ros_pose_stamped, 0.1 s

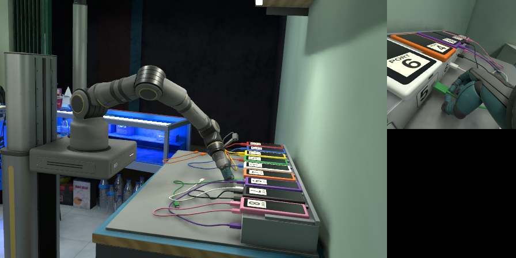R 573 27 874, 50 1 -87, 2 -100 -1, 2, tips 15 28 91, 15 47 92, 6 37 62. Base. Camera 618 -1150 1250, -16 97 -17, 98 17 6
pose: {position: {x: 0.5729, y: 0.0269, z: 0.8740}, orientation: {x: -0.966, y: -0.007, z: -0.258, w: 0.005}}
gripper: {position: 0.0019}
thumb: {thumb_x: 0.0147, thumb_y: 0.0275, thumb_z: 0.0906}
index: {index_x: 0.0154, index_y: 0.0471, index_z: 0.0925}
middle: {middle_x: 0.0055, middle_y: 0.0369, middle_z: 0.0619}
base: {forward: 0.0000, left: 0.0000, turn_left: 0.000}

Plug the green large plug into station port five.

pose: {position: {x: 0.5739, y: 0.0271, z: 0.8747}, orientation: {x: -0.966, y: -0.007, z: -0.258, w: 0.005}}
gripper: {position: 0.0000}
thumb: {thumb_x: 0.0147, thumb_y: 0.0305, thumb_z: 0.0906}
index: {index_x: 0.0162, index_y: 0.0420, index_z: 0.0914}
middle: {middle_x: 0.0055, middle_y: 0.0370, middle_z: 0.0621}
base: {forward: -0.0001, left: 0.0000, turn_left: 0.000}
